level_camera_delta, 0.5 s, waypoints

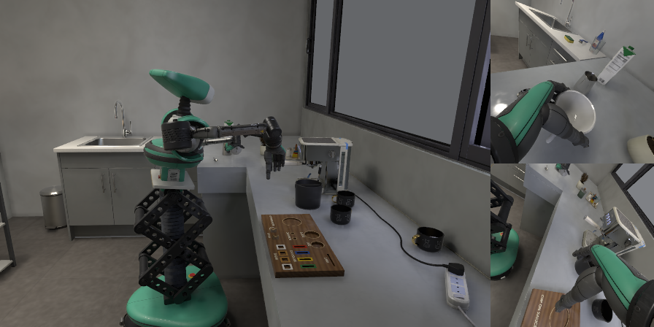R 103 353 1216, 0 100 0, 21 0 98, 96, tips 15 -12 123, 21 106 124, 4 106 125, -13 107 122, -28 104 102. L -63 452 2179, 41 50 76, 90 -9 -42, 90, tips 15 11 123, 20 -95 125, 4 -94 125, -13 -91 121, -28 -88 109. Base. Camera 1395, 0 25 97, 100 -1 0

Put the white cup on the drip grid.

R500501500t500500500i500500500r500500500 L495500492500499500485t499476504i501513501m500515498r500502500l501500500 B500500500
